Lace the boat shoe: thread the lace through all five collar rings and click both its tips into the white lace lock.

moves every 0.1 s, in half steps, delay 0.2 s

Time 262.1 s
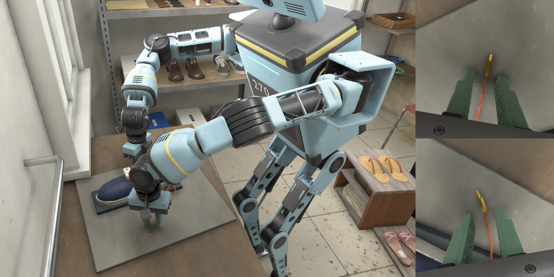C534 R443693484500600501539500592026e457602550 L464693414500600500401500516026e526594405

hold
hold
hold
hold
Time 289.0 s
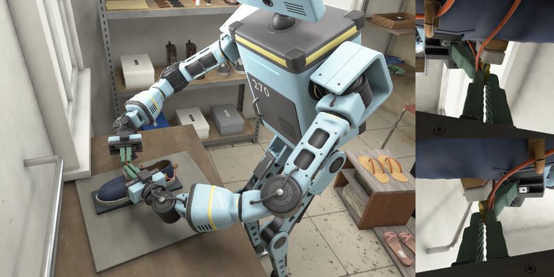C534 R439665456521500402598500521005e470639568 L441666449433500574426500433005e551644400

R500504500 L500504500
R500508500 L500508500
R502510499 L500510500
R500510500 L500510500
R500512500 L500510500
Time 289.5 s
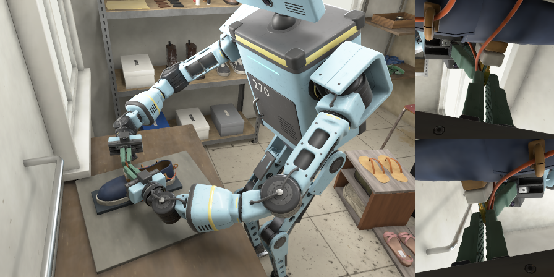C534 R439666456521500402598500521005e470640568 L441667449433500574426500433005e551644400

R500514500 L500512500
R500518500 L500516500
R500520500 L500518500
R499522498502500499500 L500518500
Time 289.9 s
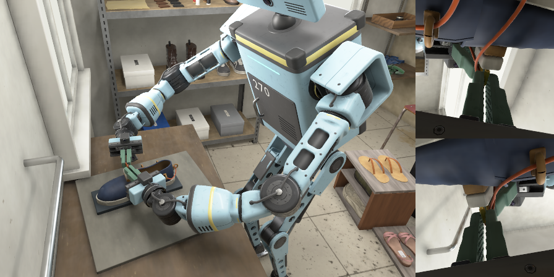C534 R439667456521500402598500521005e471640567 L442668449433499574426499433005e551645401

R499520498 L500516500
hold
hold
R500512500 L500512500
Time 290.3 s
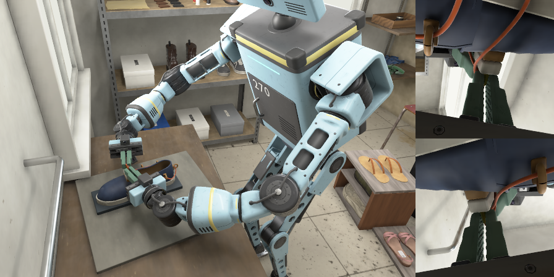C534 R439668456521498402598500521005e471641566 L442669449433499574426499433005e551646402

R500508500 L500508500
R500502500 L500502500
R500500500 L500500500
R500498500 L500498500
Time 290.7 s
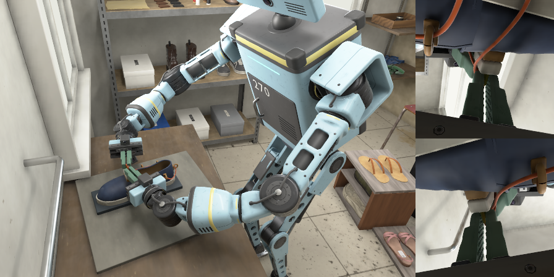C534 R439668456521499402598500521005e471641566 L442669449433499574426500433005e551646402

hold
hold
hold
R500500500 L500500500
R500502500500500500510 L500502500502500499510
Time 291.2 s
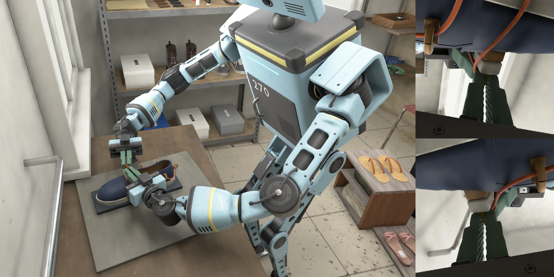C534 R439668456521500402598500521005e471641567 L442669449433500574426500433005e551645401

hold
L500502500500500500500
hold
R501502502 L502502499
R498502513 L510502491
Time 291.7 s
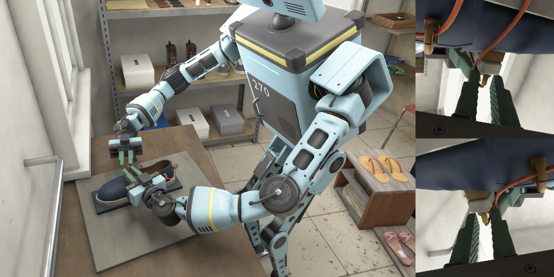C534 R439668456521500402598500521015e471641567 L441669449433500574426500433015e551645401

R494500525500500500525 L516500480500500500525
R492496539 L526496470
R492492547501500502500 L533492466498500501500
R491486556503498509500 L540488462489502504500
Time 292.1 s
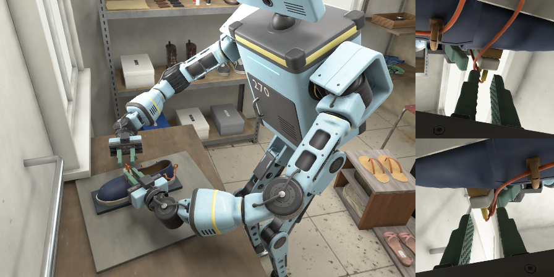C534 R438668460521500402598500521036e471641569 L444669446433500574426500433023e553645400

R494480557509496520500 L542480463478504505500
R499480549514494535500 L539478472465508508500
R504482539517490545500 L536482482453510511500
R505484534521490550500 L532486487447510513500
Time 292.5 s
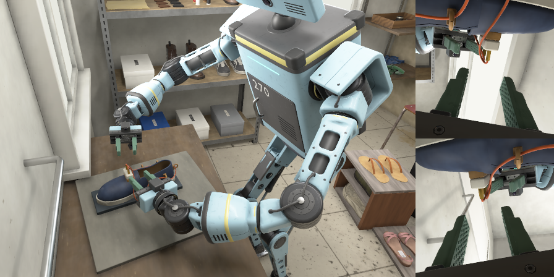C534 R436665472522507403597510523040e470636579 L453665438434507575425490435040e561642390

R506484530521492550500 L528486489447510511500
R506484530521490550500 L527486487447510511500
R504486530520490548500 L527486487447510511500
R503486528519492546500 L525488487451508510500
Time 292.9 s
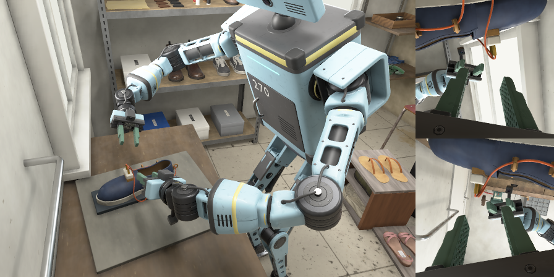C534 R438661479522531407585540533040e468625590 L459662435438531572423460450040e565628379

R502488525516492541500 L522488489457508510500
R502490518512494530500 L516492491468506506500
R501494510508496518500 L509496495480504504500e494452494
R499496504 L504498499490502501500e495472497
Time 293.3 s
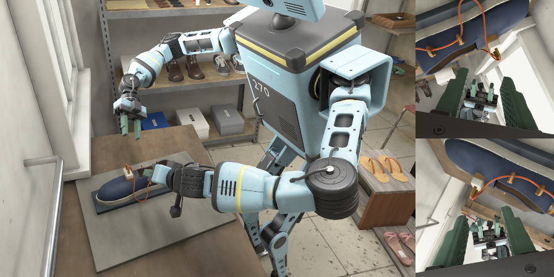C534 R438658485514549414566560545040e467614596 L464659432439549562425440473040e566611372

hold
R500500500500500500500
hold
hold
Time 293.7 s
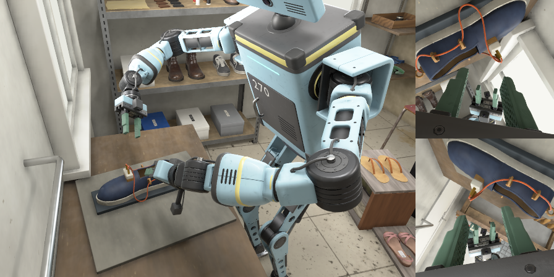C534 R438657486513552416562562548040e467611598 L465658431439552559425438477040e566604372

hold
hold
hold
hold
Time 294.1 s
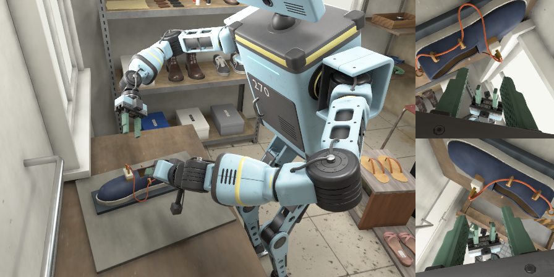C534 R438657486513552416562562548040e467611598 L465658431439552559425438477040e566604372

hold
hold
hold
hold
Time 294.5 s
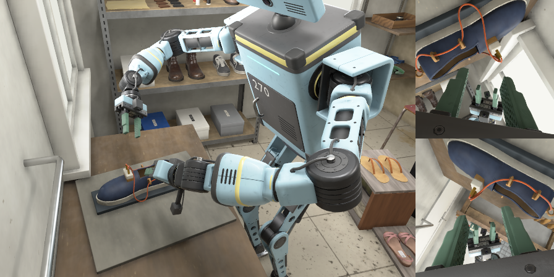C534 R438657486513552415562562548040e467611598 L465658431439552559425438477040e566604372

done
